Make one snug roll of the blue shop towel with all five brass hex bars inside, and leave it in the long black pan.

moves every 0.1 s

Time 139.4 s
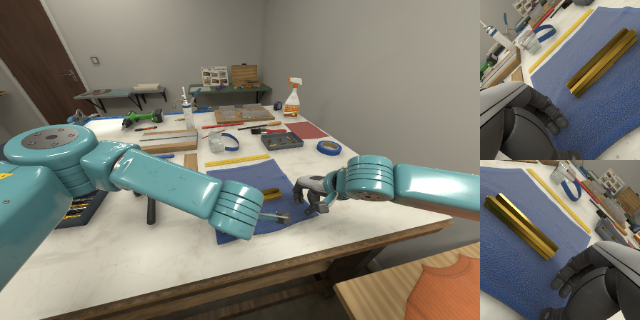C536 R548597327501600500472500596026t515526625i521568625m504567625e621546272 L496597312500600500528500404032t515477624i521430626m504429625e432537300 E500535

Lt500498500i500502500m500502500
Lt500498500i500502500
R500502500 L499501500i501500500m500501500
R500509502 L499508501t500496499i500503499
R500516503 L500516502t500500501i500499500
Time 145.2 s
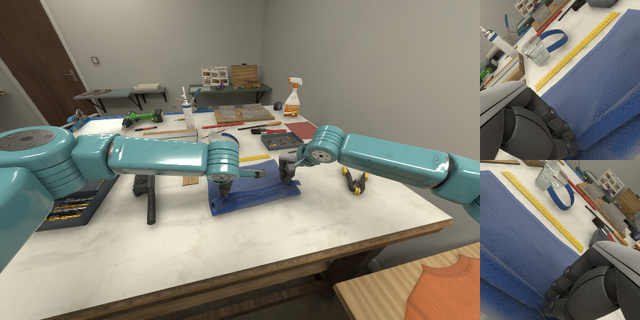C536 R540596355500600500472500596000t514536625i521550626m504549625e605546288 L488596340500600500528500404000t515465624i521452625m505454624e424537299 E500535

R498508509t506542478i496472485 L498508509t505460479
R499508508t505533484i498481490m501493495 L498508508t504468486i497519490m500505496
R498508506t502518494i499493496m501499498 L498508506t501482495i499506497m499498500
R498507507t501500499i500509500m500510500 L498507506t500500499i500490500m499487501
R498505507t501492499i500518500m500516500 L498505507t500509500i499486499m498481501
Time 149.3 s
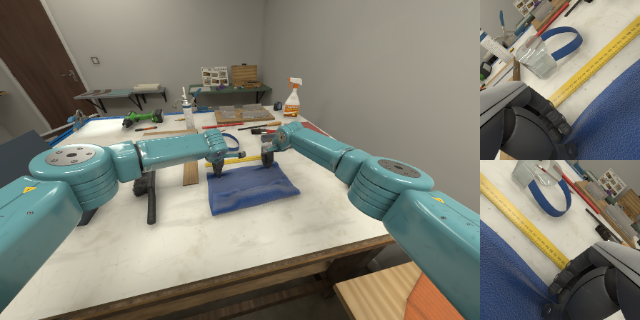C536 R529605390500600501472499596010t515532624i521559625m504557625e566552301 L478605375500600500528500404011t514467624i521441625m504441625e432546301 E500535

R502504496t500504500i500495500m500495500 L501504496t501497500i500505500m500504500
R502504496i500495500m500495500 L501504496t501497501i500505500m500504501
Rt500503500i500494500m500495500 Li500506500m500504501
R501504497t500504500i500494499m500495500 L500504497t500497500i500506499m500505500
Ri500493498m500495500 Lt500495500i500507499m500506500
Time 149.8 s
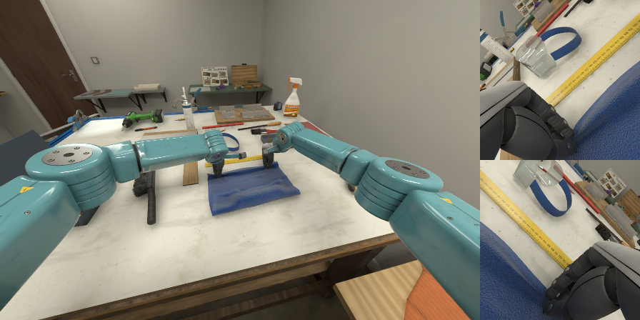C536 R529605389500600501472499596001t515536625i521552626m504551626e569552301 L478605373500600501528501404002t515464625i521447626m504447626e431545300 E500535

R502504499t500505500i500494498m500495500 Lt500494500i500507499m500506500
Rt501509497i499493497m500497498 Lt500498499i500505498m500502499
Rt502525490i498483493m501492495 L500505499t502481493i499514495m501507496
Rt505538480i496474487m501487492 Lt504466484i497522489m501513493
Rt506541477i498471484m501486491 Lt506456476i496528484m501516491
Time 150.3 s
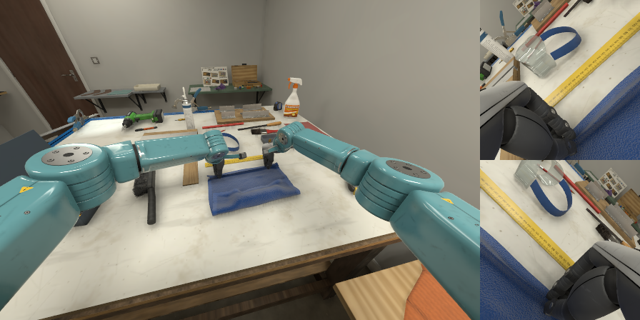C536 R530605389500600501472499596000t515537625i520550625m505549625e569552301 L478605373500600500528500404000t515463625i522451625m505450625e431545300 E500535

Rm501486492
hold
R501500499 L499501499
R501495498i497472484 L500496498
R502490497 L500491497e498491500
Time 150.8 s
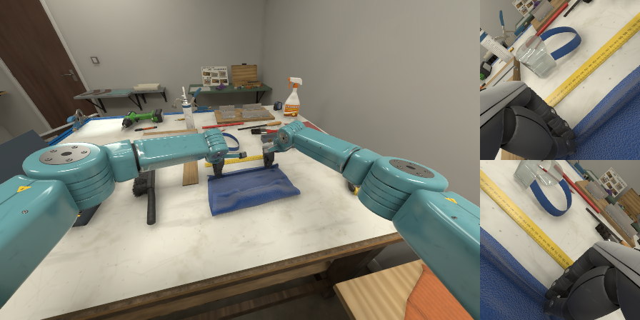C536 R530604388500600500472500596000t515537625i521550626m504546624e570552301 L478604372500600500528500404000t515462625i522450625m505450625e431545300 E500535

R502487496 L501487496
R503482492 L502482492
R504477486e523485496 L504478486
R506472480e530482494 L505473480
R508469474e533482491 L507470474
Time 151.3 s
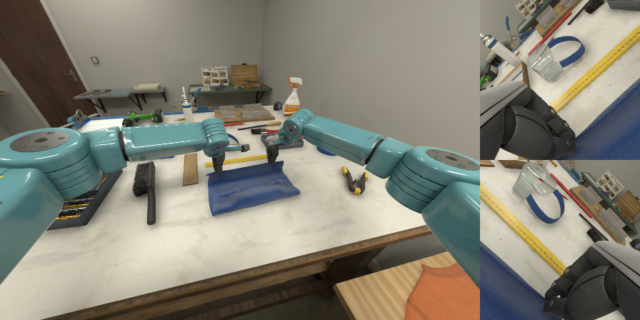C536 R532592381501600501472499596000t515537624i521550626m504546624e581545299 L480593365500600500528500404000t515462625i521450625m505450625e427538299 E500535

R509471469 L509471470
R510473466 L510473467
R511478463 L510478464e494483496
R511481462 L510481463e498484497
R510485467 L509485467e498487497
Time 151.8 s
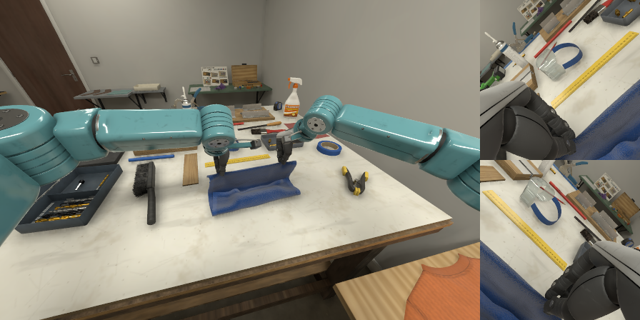C536 R537580362500600501472499596000t515537624i521550626m504546624e598539292 L486580347500600501528501404000t515462625i521451625m505450625e424529297 E500535

R508489475 L508490475
R504493485 L505494485
R502497494
hold
R500500500
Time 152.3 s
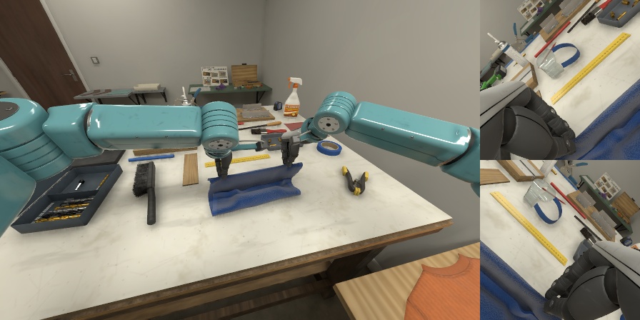C536 R539578357500600501472500596000t515537624i521550626m504546624e604538289 L488578342500600500528500404000t515462625i521451625m505450625e424527297 E500535

hold
hold
hold
R503505489 L503505489
R506511477 L506511477
R510516468 L510516468
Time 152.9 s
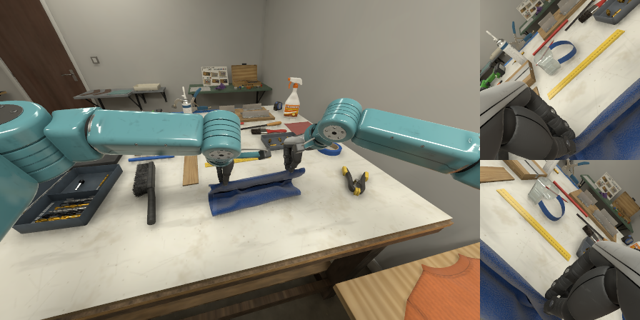C536 R540580352500600500472500596000t515537624i521550626m504546624e607539286 L489580337500600500528500404000t515462625i521451625m505450625e424528297 E500535

R511519466 L510518466
R509520471e518506484 L508519471
R506519478e513505488 L506519478e507506502
R504519485e509506491 L504519485e507506502
R503521489 L503520489e506508502
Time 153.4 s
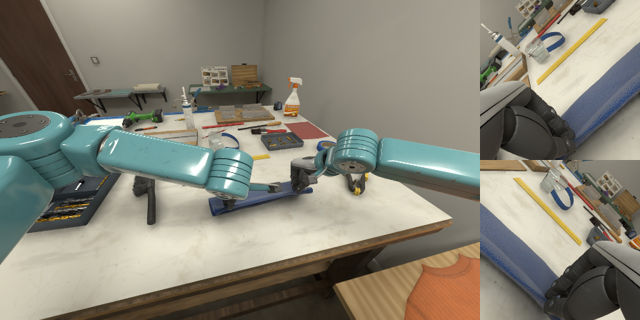C536 R545591338500600501472499596000t515537624i521550626m504546624e616543279 L493591323500600500528500404000t515462625i521451625m505450625e427531299 E500535

R503522491 L503521491
R502522492 L502522493
R502519494 L501519494
R502517496 L501516495
R501514497 L501514497
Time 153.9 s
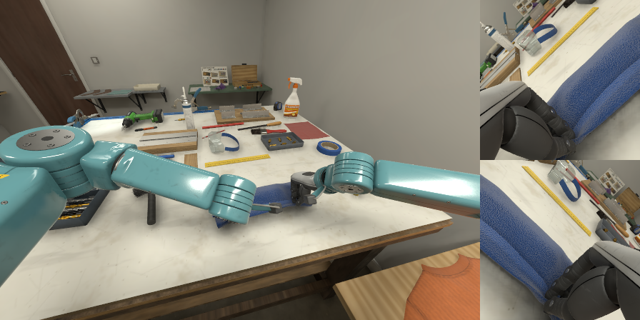C536 R546600335500600500472500596000t515537624i521550626m504546624e617548277 L494600320500600500528500404000t515462625i521451625m505450625e429537300 E500535

R501513497 L501513498
L500508498
R500503499t505540478 Lm501514492
R501502497t503528487i498484492m501498497 L500501497t504471486i498516492m500505496
R502502494t501503497i500506499m500514501 L501502494t501497497i499494500m500488500
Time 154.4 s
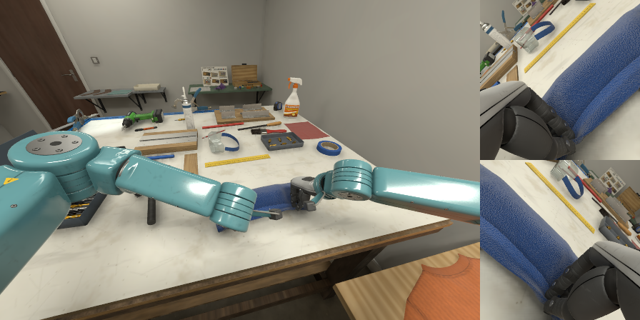C536 R546604334500600500472500596000t515537624i521550626m504547624e618549276 L494604319500600500528500404000t514462625i521450625m504450625e430540300 E500535

R503502492t500484500i500521501m500526502 L503502491t501516499i500478500m501480500
R503501491t500479500i499523499m500524501 L503501490t501521500i500478500
R504501489t500480501i499522498m501517500 L503500490t501521501i500477498m500480500
R503500488t500492500i499515497m501510499 L503500489t500509501i500484498m500485500
R503500487 L504500488t500502500m500488499e507498501
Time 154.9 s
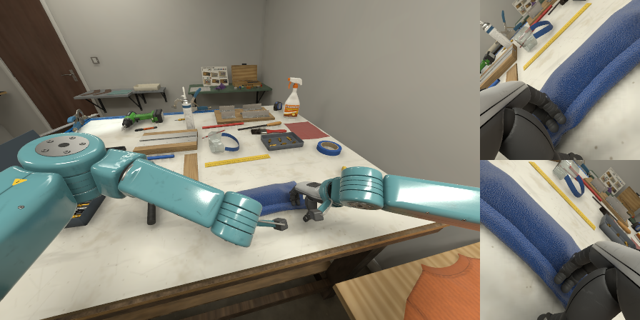C536 R548604328500600501472500596044t515518624i521580623m505577625e620550273 L496604313500600500528500404047t515482625i521420624m504422625e432541300 E500535

R503498488t500499500i500504500m500505500 L504499488t499500500i500497500m500493499
R503493492t500493501i500503502m500506501 L503493491t500506500i500499501m500491499
R501486497t500488501i500506502m500510501 L501486496t500512500i500495501m500489499
R498482504500500501500t500484500i500510501m500513500e499489502 L499483504500500499500t500516500i500489501m500490501
R496482511499500502500t500483500i500514501m500515500 L497483511500500498500t500517500i500485501m500490502
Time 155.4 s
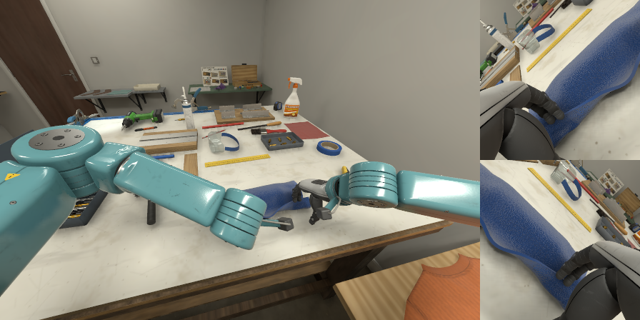C536 R548598326500600500472499596070t515505625i521590625m505590625e622547271 L497598311501600501528500404072t515495625i521410625m504407624e433538300 E500535

R493486520499500503500i500510500 L495486520501500497500t500513500m500493501
R490490527499500504500 L494489528501500496500
R490491531499500504500 L493491531501500496500m500499500
R490491531499500504500 L492491531501500496500
R490491530499500504500 L492491531502500495500e484496496
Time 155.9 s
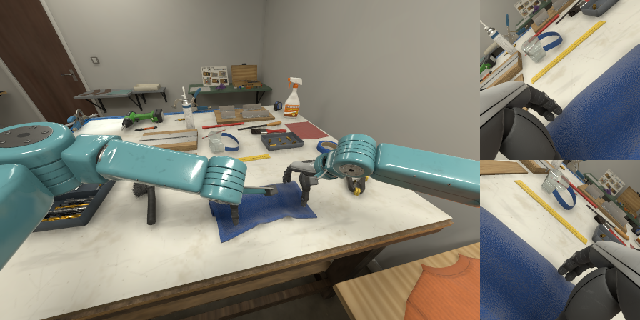C536 R543593341493600498472500596087t515496625i521598625m504598625e616545278 L493593326508600502528500404089t515505625i521402626m504402625e425535299 E500535

R490492529499500505500 L493492530502500495500
R491493525499500504500 L494493526501500496500
R493495520500500503500 L495494521501500497500
R496497511500500502500 L497497512
R499499504 L499499504
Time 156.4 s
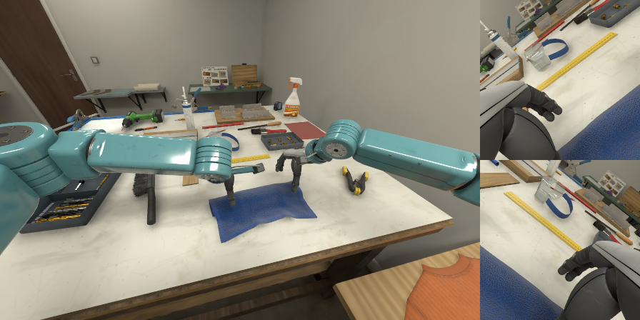C536 R539590351487599496472500596087t515496625i521598625m504598625e610545284 L491590337513599504528500404089t515505625i521402626m504402625e420535297 E500535

hold
hold
R501508497 L501508497
R502515494e503503497 L502515494
R502518495 L502518494
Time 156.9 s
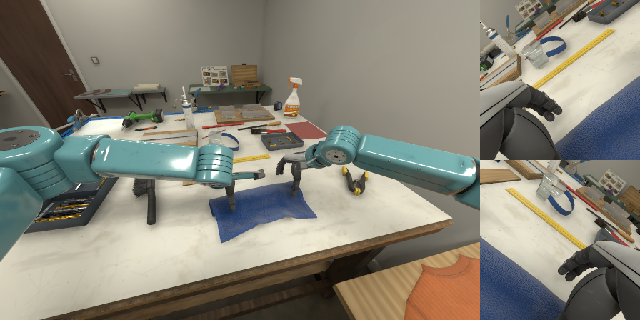C536 R539594350487599496472500596087t515496625i521598625m504598625e611546283 L491594335513599504528500404089t515505625i521402626m504402625e420537298 E500535

R501515497 L501516497
R500515498 L500515498
R500514499 L500514499
R500514500 L500513500e502504501
R500513500 L500513500
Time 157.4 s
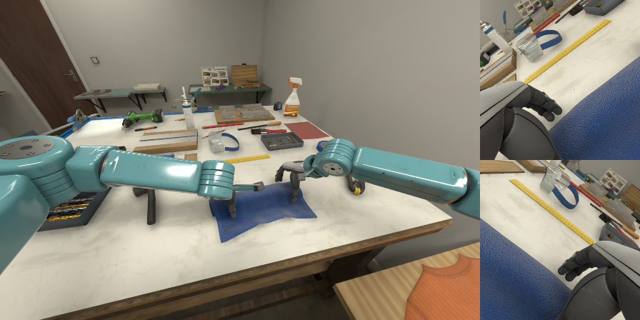C536 R540601349487599496472500596087t515496625i521598625m504598625e611549283 L492601335513599504528500404089t515505625i521402626m504402625e421541298 E500535

R500513500 L500512500
R500511500 L500511500
R500507500 L500507500
hold
R500500500
Rt500501500i500497500m500497500 Lt500498500i500502500m500503500
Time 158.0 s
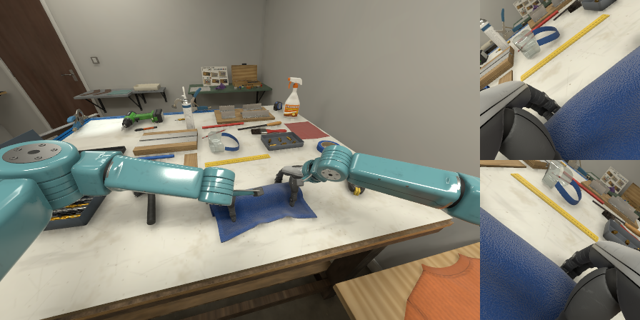C536 R540605349487599496472500596087t515496625i521598625m504598625e611552283 L492605334513599504528500404089t515505625i521402626m504402625e421543298 E500535

Rt500503500i500495500m500495500 Lt500496500i500504500m500505500
Ri500495500 Lt500496500m500505500
Rt500503500i500495500m500495500 Lt500496500i500503500m500505500
Rt500503500i500495500m500495500 Lt500496500i500503500m500505500
Rt500503500i500495500m500495500 Lt500496500i500503500m500505500
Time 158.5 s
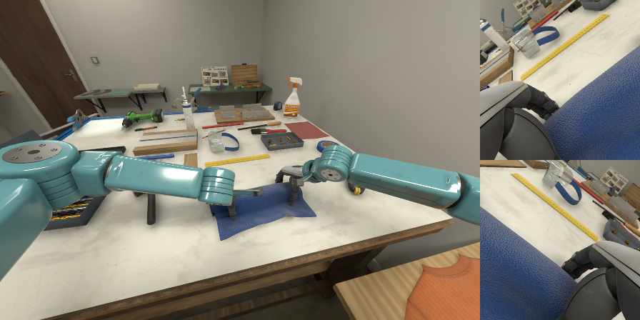C536 R540605349487599496472500596075t516500625i521589625m505590625e611552283 L492605334513599504528500404076t515500625i521408626m504410625e421543298 E500535

Rt500503500i500495500m500495500 Lt500496500i500503500m500505500
Rt500503500i501495500m500495500 Lt500496500i500503500m500505500
Rt500503500i501495500m500495500 Lt500496500i500503500m500505500
Rt500503500i500495500m500495500 Lt500496500i500503500m500505500
Rt499503500i500495500m500495500 Lt500496500i500503500m500505500
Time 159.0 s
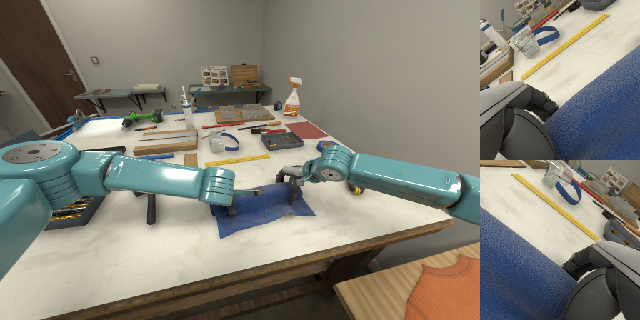C536 R540605349487599496472500596065t516503625i521583625m505584625e611552283 L492605334513599504528500404066t515495624i521412626m504416625e421543298 E500535

Rt499503500i500495500m500495500 Lt500496500i500503500m500505500
Rt500503500i500495500m499495500 Lt500496500i500503500m500505500
Rt500503500i500495500m499495500 Lt500496500i500504500m500505500
Rt500503500i500495500m500495500 Lt500495500m500505500
Rt500504500i500495500m500495500 Li500504500m500505500
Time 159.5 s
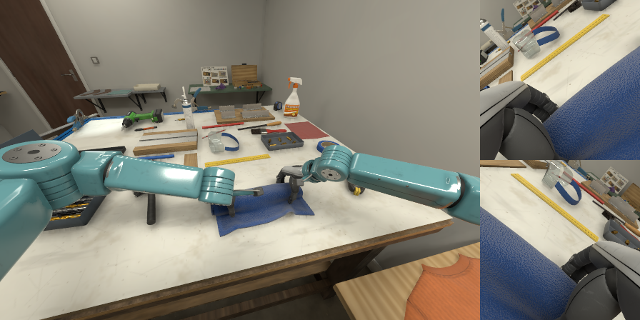C536 R540605349487599496472500596055t515507625i521577625m504576625e611552283 L492605334513599504528500404055t515490624i521417626m504424625e421543298 E500535

Rt500504500i500495500m500495500 Lt500495500i500504500m500505500
Rt500504500i500495500m500495500 Lt500495500i500504500m500505500
Rt500504500i500494500m500495500 Li500505500m500505500
Rt500505500i500494500m500495500 Lt500495500i500505500m500506500
Rt500505500i500494500m500495500 Lt500495500i500506500m500506500
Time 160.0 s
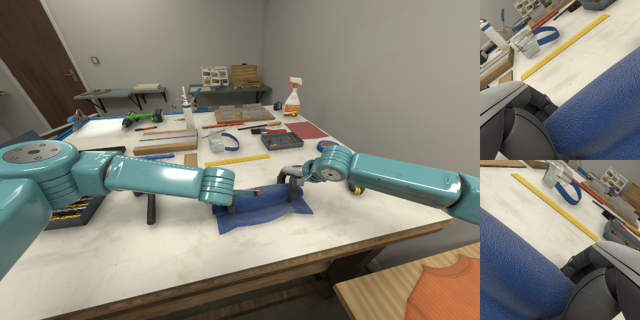C536 R540605349487599496472500596042t515512625i521570626m504568626e611552283 L492605334513599504528500404041t515484625i521424626m505432626e421543298 E500535

Rt500506500i500493500m500495500 Lt500495500i500506500m500506500
Rt500506500i500493500m500494500 Lt500495500i500506500m500506500
Rt500507500i500492500m500494500 Lt500495500i500507500m500506500
Rt500507500i500491499m500494500 Lt500494500i500507500m500506500
Rt500507500i500491499m500494500 L500501500t500494499i500507499m500507499
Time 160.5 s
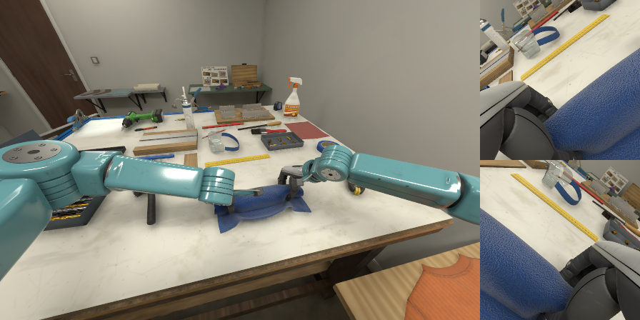C536 R540605349487599496472500596026t516520625i522562626m504559626e611552283 L492605334513599504528500404027t516478625i521433626m505440626e421543298 E500535

Rt500508500i500491499m500494500 Lt500494499i500507499m500507499
Rt499508499i499492499m500494499 Lt500494500i500507500m500507499
Rt499509499i499491499m500494499 Lm500506500
Rt499509499i500497499m500494500 Lt499495500i500506500m500506500
Rt499503500m500495500 Lt499493499i500508499m500506499
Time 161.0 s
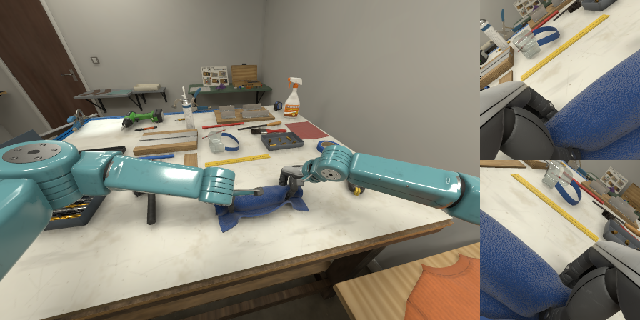C536 R540605349487599496472500596014t516526625i521557627m504552626e611552283 L492605335513599504528500404015t516474625i521441626m505448627e421543298 E500535

Rm500494499 Lt499492499i500508499m500506499
Rt501519495i499485495m501495497 Lt500497499i500508499
Rt503534488i497475490m501491494 Li500508499m500502498
Rt505544479i496469485m501487491 Li500508498m500502498
Lt500489498m500505498
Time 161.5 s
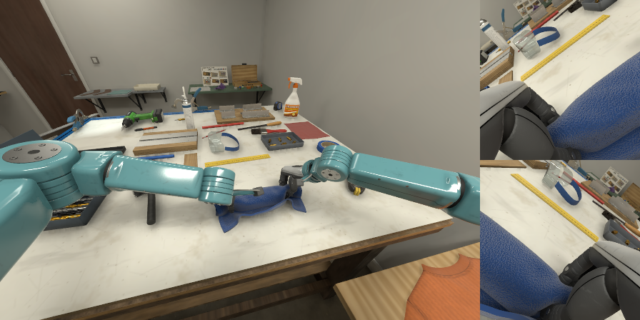C536 R539605349487599496472500596005t516530624i522551625m505550625e611552283 L492605335513599504528500404012t516475625i521447626m504449626e421543298 E500535

Rt504541480i496473485m501486492 Lt502473492i498516492m500510495
Rt504541480i496472485 Lt504460484i497524487m501515492
Rm501485492 Lt505457480i498527485m502516491
Rt505542479i496471484m502484492
Rt505543479i496471484
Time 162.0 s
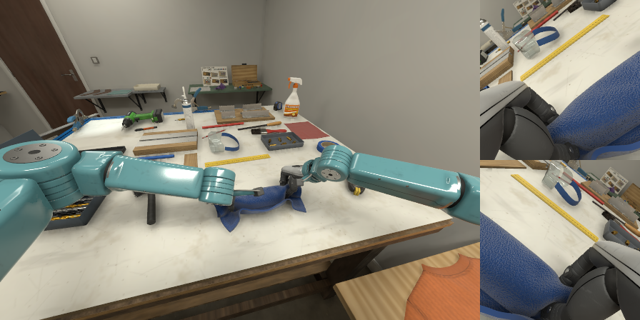C536 R539605349487599496472500596005t516530624i521550626m503549626e611552283 L492605335513599504528500404004t516470624i521450625m504452626e421543298 E500535

Ri496471483m502484491 Lt504458480i497527486
Rt505544479 Li497527485
Ri496471483 Lt505457479i497528485
Li496528484m502515491
Rt505544478
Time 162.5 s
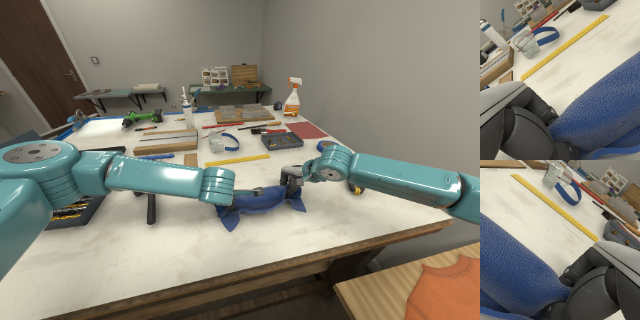C536 R539605349487599496472500596004t516530625i521550626m504549626e611552283 L492605335513599504528500404004t516470624i521450625m504452626e421543298 E500535

hold
R501500500 L499500500
R502496500 L498496500
R502491501 L498491500
R503486501 L497486500
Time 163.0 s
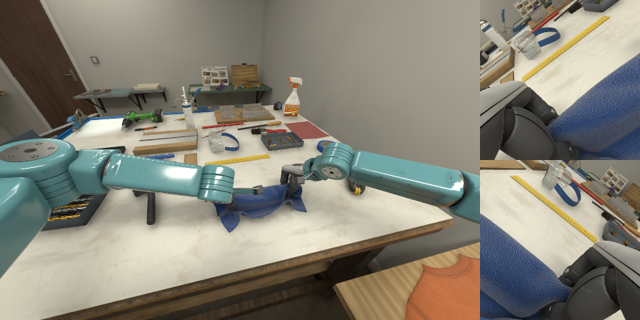C536 R540603348487599496472500596004t516530625i521550626m504549626e611551282 L491603334513599504528500404004t517470625i522450625m504452626e421542298 E500535

R504483501 L496483499
R503479501e502488499 L496480499
R502475502e501486500 L495476499
R501470501e501485500 L493470499
R500467500 L493467499
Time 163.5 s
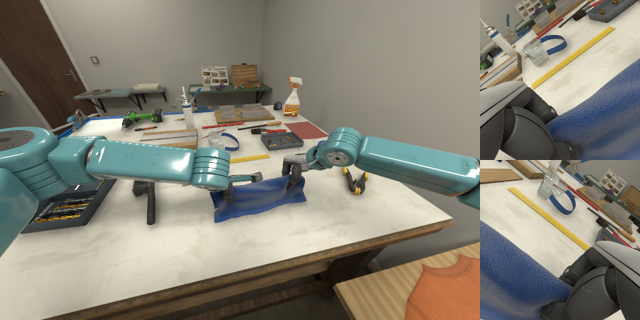C536 R539592348487599496471500596004t516530625i521550626m504549626e611546282 L490592334513599504528500404004t517470624i522450625m504452626e418537297 E500535

R499466500 L493466499e492480495
R498467500 L492468498e493482495
R499473500 L493474499e492485495
R500480501 L495481499
R501488501 L497488500
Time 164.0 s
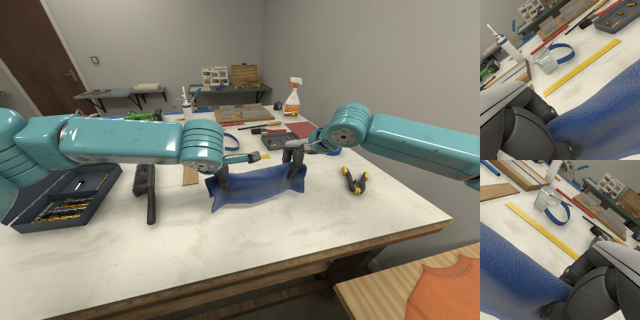C536 R538580348487599496471500596004t516530625i521550625m504549626e610540283 L488580333513599504528500404003t517470624i522450625m504452626e416529295 E500535

hold
L497496500
hold
hold
hold
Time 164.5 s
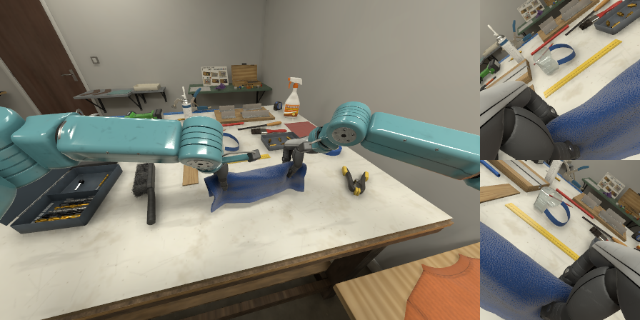C536 R537580348487599496471500596004t516530625i521550625m504549626e610540284 L488580333513599504528500404003t517470624i522450625m504452626e416529295 E500535

hold
hold
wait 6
R496493500501500500500 L491494499501500499500
R489490499501500501500 L483491498
R479486497502500501500 L473487497502501499500
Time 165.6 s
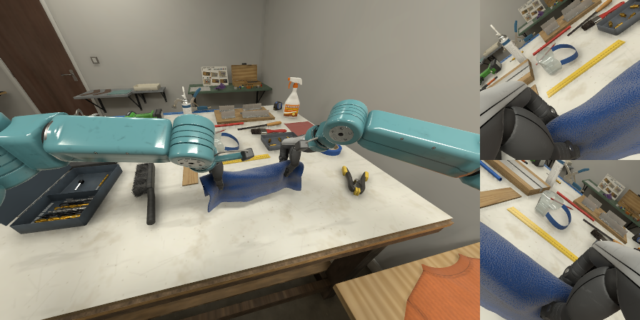C536 R534578347486599496471500596004t516530625i521550626m504549626e609539285 L484578332514599504527500404003t517470624i522450625m504452626e413529294 E500535

R473484496502500502500 L467485497503503499500
R469483495502500503500 L463483496503503498500
R467482494502500503500 L461482496503503498500e458496473
R466482494502500503500 L460482495503503498500
R466483493502500503500e480489511 L459484495503504498500
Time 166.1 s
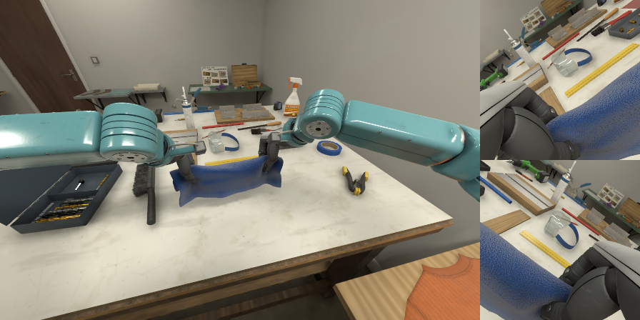C536 R518572344482598499471496596004t516530625i521550626m504549626e600537291 L468572331517598508522504403003t517469624i522450625m504452626e394528282 E500535

R466485493502500503500 L459485495504504498500
R466486494503499504500 L459486495504504498500
R466487494503499504500 L459486495504504498500
R466488493502500504500 L459488495504505498500
R465489493502500504500 L458489495504505497500
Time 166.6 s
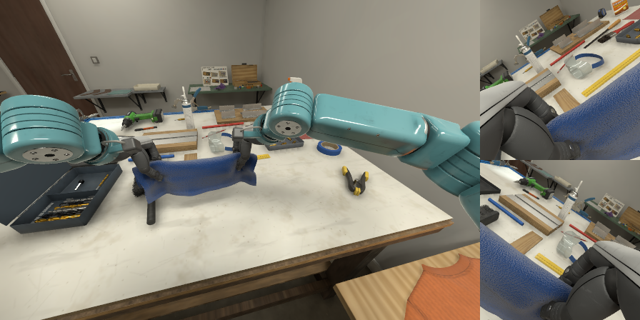C536 R496566339475597501470491595004t516531625i521550626m504549626e588534296 L446566328522597513514510401003t518469624i522450626m504452626e376533263 E500535

R464490493503499504500e477494507 L457490495504505497500
R465491492503499504500 L457491495504505497500
R465491492502499505500 L458491495504505496500
R465492492502499505500 L458492495504505496500
R465492493503498505500 L457492495504505496500
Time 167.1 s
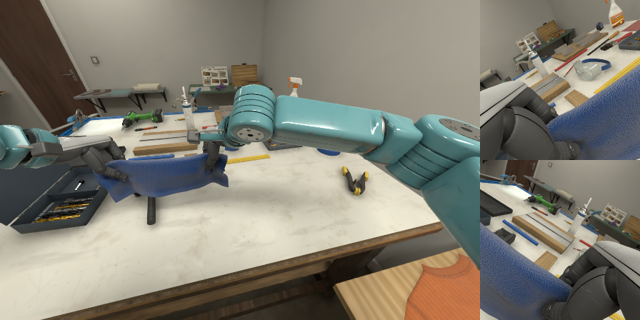C536 R477563335468595504468485594004t517531625i521550626m504549626e574533300 L426563325530594516505515401003t518469624i522450626m504453626e367539241 E500535

R465493493503498505500 L457492495504505497500
R465493493502499505500e473497502 L457492495504505497500
R465493492502499505500 L457493495504506496500
R464493492503498505500 L456493495504506496500
R464493492503498505500 L456492495504505496500
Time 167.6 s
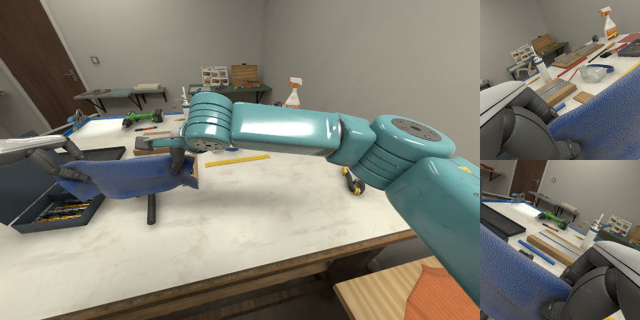C536 R456562331461592506466479592004t517531625i521550626m504549626e559533301 L405562323537591517496520402003t519469624i522449626m504453626e365542225 E500535

R465493493502499505500e472498498 L457492495504505496500e499506486
R468493493502499504500e475490496 L460493495504505496500e499506491
R471493494502498504500e478488495 L463493496504505497500t502458479e499504495
R478493496502499504500e484491495 L470493496503504497500
R486495497e489498497 L478494497502502498500
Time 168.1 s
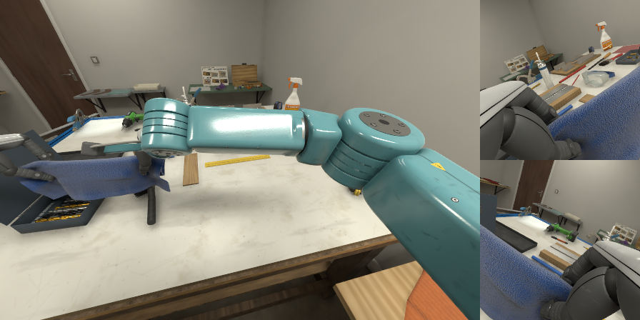C536 R441560327455589507465475590003t517531625i521551626m504549626e545530299 L390560321544588518489525404003t519468624i522449626m504453626e366544221 E500535

R494496499501500502500e496500499 L487495498501501499500
hold
hold
hold
hold
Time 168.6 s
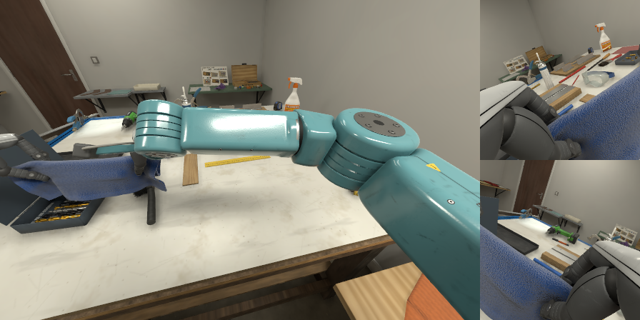C536 R439559326454589508465474590003t517531625i521551626m504549626e543530298 L387559321545588517488525404003t519468624i522449626m504453625e365544221 E500535

hold
hold
hold
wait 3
R504496501
R505496501 L498496499 B500501500
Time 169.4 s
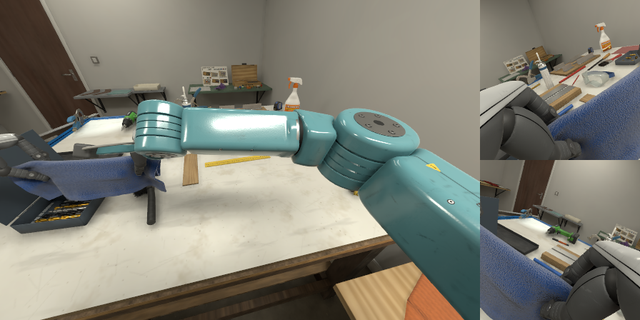C536 R439559326454589508465474590003t517531625i521551626m504549626e543530298 L387559321545588517488525404003t519468624i522449626m504453625e365544221 E500535

hold
R505497502 L498496500 B500502500
R506497501 L499496500 B500502500
R507496501 L500496500 B500503501
R507496501 L500496499 B500503501
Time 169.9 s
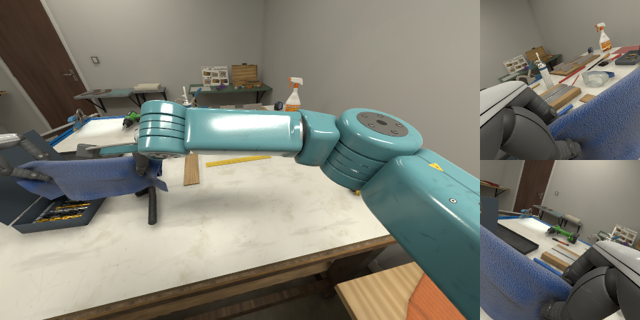C536 R440559326454589508465474590003t517531625i521551626m504549626e544530299 L389560321545588517488525404003t519468624i522449626m504453625e365544221 E500535

R507496502 L500496499 B501503501
R508497502 L501496500 B501504500
R509497502 L502496501 B500505500
R509496501 L502496500 B500505501
R509496500 L502496499 B500505501
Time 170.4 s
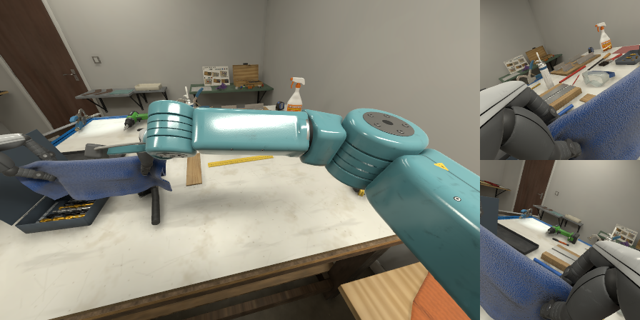C536 R443559327454589508466474590003t517531625i521551626m504549626e547530299 L391560321545588517488525404003t519468624i522449626m504453625e365544221 E500535

R510496501 L503496500501500500500 B500505501
R511496502 L504496500 B501506501
R511496502500501500500 L505496500 B501506501
R511497501 L504496500501500499500 B500507501
R512496501 L506496500 B500507502
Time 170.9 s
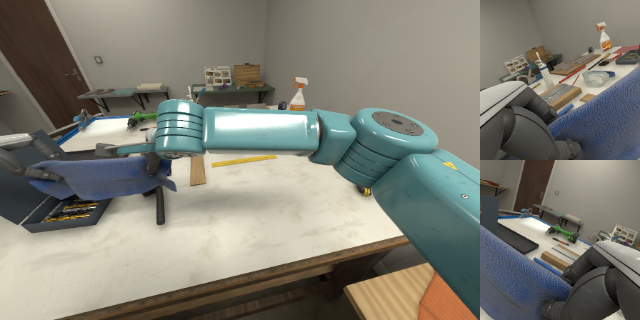C536 R446560326455589508466474590003t517531625i521551626m504549626e550530300 L395560321545588517487525404003t519468624i522449626m504453625e365544221 E500535

R513496501 L506495500 B501508502
R513497501 L506495500 B501508501
R513497502 L507496501 B501508501
R514496501 L508496500501500500500 B500509502
R515496501500501501500 L508495500 B500510502
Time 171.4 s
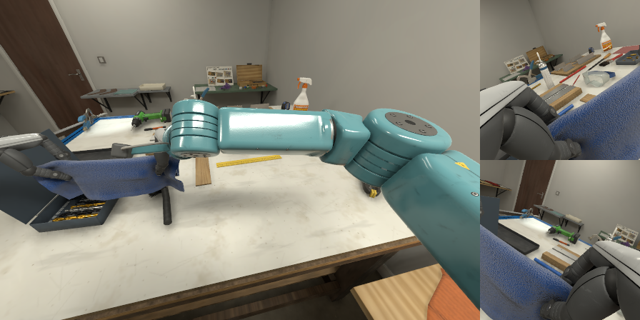C536 R452559327454589508466474590003t517531625i521551626m504549626e555531300 L400560321545588517487525404003t519468624i522449626m504453625e365543221 E500535

R515497500 L508495500 B501510501
R515497501e515497500 L508496501 B501510502
R516496502e516494499 L510496501501501500500 B501510502
R516496501501501500500e515496499 L510496500 B501510502
R517496500 L510496500 B501511502
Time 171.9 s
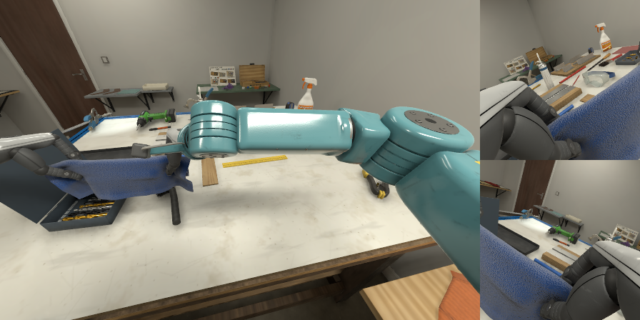C536 R458560327454588509467474591003t517531625i521551626m504549626e562530301 L406560322545588517485526404003t519468624i522449626m504453625e365543223 E500535

R517497501 L511497500500500499500 B500512502
R517496501 L511496501 B500512502
R518496500 L511495500 B501512502
R519497500500501501500 L512495500 B501512502
R519497501 L513496501 B501512502
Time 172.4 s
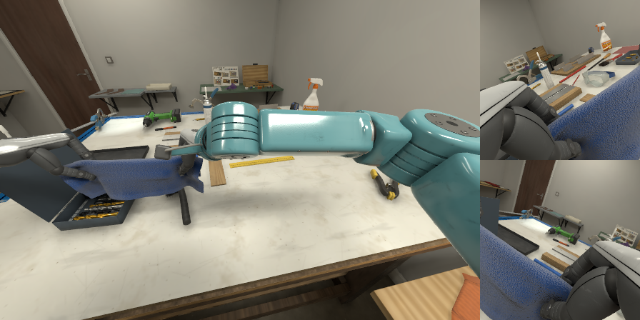C536 R466560327454588509468474591003t517531625i521551626m504549626e569531300 L414560322545588516485525404003t519468624i522449626m504453625e365542225 E500535

R519497501500501500500 L512496501501501500500 B501513502
R519496500 L513495500 B501514502
R519497500 L513496500 B501514503
R520497500 L513496501501500499500 B501514503
R521496501e520498495 L514496501 B501514503
